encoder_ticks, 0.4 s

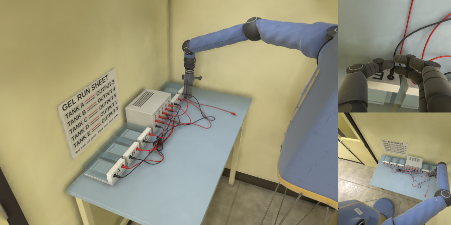R joints 79 46 -108 49 -65 10 -8, 878 -654 45, 0 0 -100, -25 97 0, 0, tips 0 -13 159, 15 7 160, -15 10 160. Torso joints 910. Base. Camera 136 843 1016, 43 -71 -55, -86 -51 -2
2951,2569,818,2610,1311,2167,1962,0,0,-13,159,15,7,160,-15,10,160,910,0,0,2048

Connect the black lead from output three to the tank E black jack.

2949,2550,814,2575,1310,2180,1949,0,0,-9,157,15,6,159,-15,6,158,910,0,0,2048
